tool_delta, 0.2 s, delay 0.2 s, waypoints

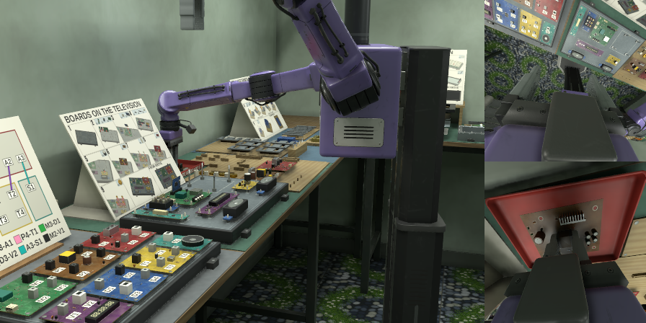R -240 449 2030, 0 100 0, 34 0 94, 27. L -106 -12 1342, 0 100 0, 13 0 99, 94. Base. Camera 1275, 0 21 98, 100 -1 0

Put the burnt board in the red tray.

R500500502500500500513 L500500501 B500500500
